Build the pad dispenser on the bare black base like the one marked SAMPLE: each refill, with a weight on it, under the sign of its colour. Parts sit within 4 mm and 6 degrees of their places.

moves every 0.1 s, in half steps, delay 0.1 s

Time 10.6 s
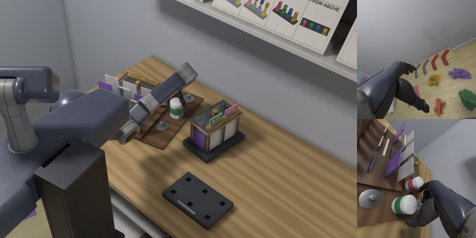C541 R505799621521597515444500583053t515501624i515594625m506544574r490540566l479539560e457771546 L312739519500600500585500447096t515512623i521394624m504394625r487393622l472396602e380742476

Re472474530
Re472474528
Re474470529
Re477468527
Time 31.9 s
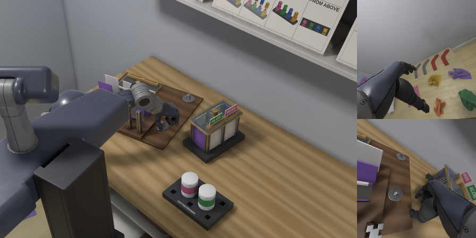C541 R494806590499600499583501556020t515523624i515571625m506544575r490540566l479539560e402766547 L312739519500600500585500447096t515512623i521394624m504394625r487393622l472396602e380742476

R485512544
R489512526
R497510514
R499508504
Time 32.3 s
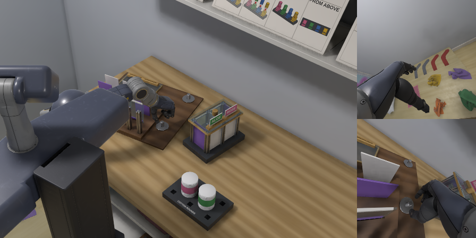C541 R490809601500600500583500556020t515522624i515571625m506544575r490540566l479539560e402764548 L312739519500600500585500447096t515512623i521394624m504394625r487393622l472396602e380742476

hold
hold
hold
hold
R500506498t500504500i500496500
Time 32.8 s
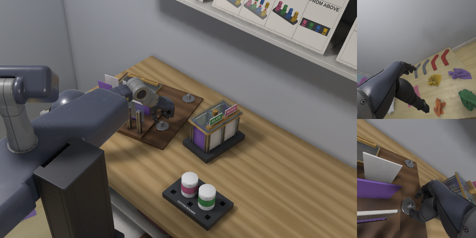C541 R490810602500600500583500556020t515522624i515571625m506544575r490540566l479539560e402764548 L312739519500600500585500447096t515512623i521394624m504394625r487393622l472396602e380742476

R502514499t500505500
R501518496i500495500
R501518496t500504500i500495500
R500514498t500504500i500495500
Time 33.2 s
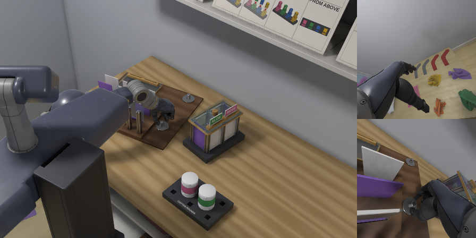C541 R490813602500600500583500556013t515527624i515567625m506544575r490540566l479539560e403766547 L312739519500600500585500447096t515512623i521394624m504394625r487393622l472396602e380742476

Ri500495500
Rt500504500i500495500
Rt500504500i501495500
Rt500504500i501495500
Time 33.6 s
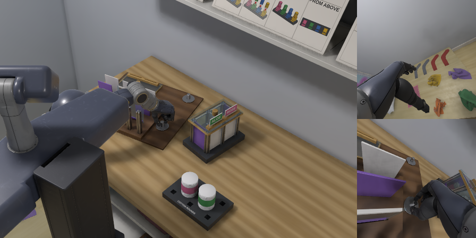C541 R490815602500600500583500556006t515531624i515561626m506544575r490540566l479539560e403767547 L312739519500600500585500447096t515512623i521394624m504394625r487393622l472396602e380742476

Rt500501500i500498500
Rt501506498i501493498m500500498r500500499l500500499
Rt501511496i502489495m500500497r500500497l501500497
Rt501514495i502486494m500500497
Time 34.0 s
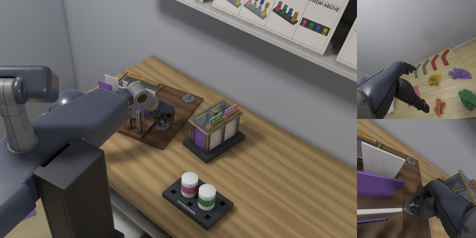C541 R490814602500600500583500556004t515532624i516559626m506544574r490540566l478539559e403767547 L312739519500600500585500447096t515512623i521394624m504394625r487393622l472396602e380742476

R501484494i502487495m500500497r500500497l501501497
R504468484t501514496m500500497r500500497l501501497
R513458462500502500500i502487496m500500497r500500497
R524458438500504500500t502514496m500500497r500500497l500500498e499492506
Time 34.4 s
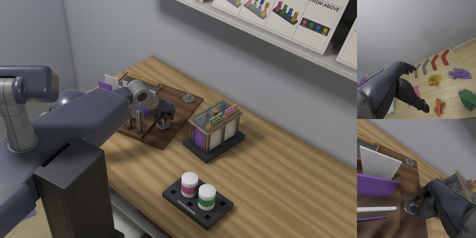C541 R491811600500600500583500555003t515533624i516559625m507544570r490540562l479540555e403766547 L312739519500600500585500447096t515512623i521394624m504394625r487393622l472396602e380742476

R533458416500506500500m500500497r500500497l500500498e504496507
R537460400500506502500e511502507
R538464394500506502500m500500497r500501497l500501498e519504507
R538466394500508500500e527504509
